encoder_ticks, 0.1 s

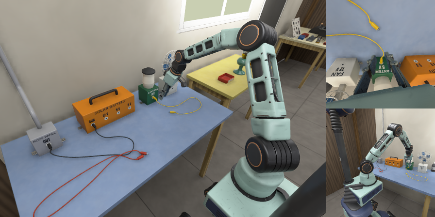R joints 34 39 28 90 -10 37 -26, 648 -106 101, 34 11 -93, -33 95 -1, 32. Torso joints 237. Base. Camera -9 479 680, 59 -53 -61, -64 -77 6
2436,2487,2367,3075,1929,2468,1753,32,237,0,0,2048

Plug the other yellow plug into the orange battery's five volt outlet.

2505,2491,2425,3088,1937,2498,1629,32,237,0,0,2048
